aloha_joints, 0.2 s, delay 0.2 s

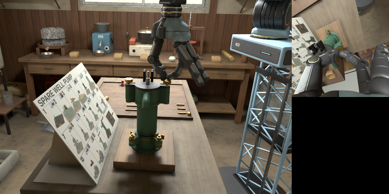R joints -33 30 -8 107 6 43 -117, 628 283 1172, 0 0 -100, -75 67 0, 0, tips 0 -15 174, 30 112 167, 0 6 174, -30 114 166. Torso joints 707. Base. Camera 859 985 1392, -21 -90 -37, -98 21 2
[-0.569, 0.532, -0.136, 1.863, 0.100, 0.754, -2.033, 0.00, 0.000, -0.015, 0.174, 0.030, 0.112, 0.167, 0.000, 0.006, 0.174, -0.030, 0.114, 0.166, 0.707, 0.000, 0.000, 0.000]

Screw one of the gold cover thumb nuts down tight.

[-0.734, 0.556, -0.348, 1.866, 0.257, 0.766, -1.367, 0.00, 0.000, -0.012, 0.173, 0.030, 0.109, 0.169, 0.000, 0.005, 0.175, -0.030, 0.102, 0.174, 0.707, 0.000, 0.000, 0.000]
